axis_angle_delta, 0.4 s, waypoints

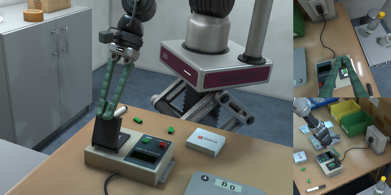R 491 304 148, 37 25 -90, 65 -76 6, 0. Camera 682 944 521, -37 -81 -44, -92 38 7

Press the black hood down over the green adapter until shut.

position: -3.8 -4.3 -3.9; rotation: -0.12 0.85 0.52 5.5; gripper: 0.0
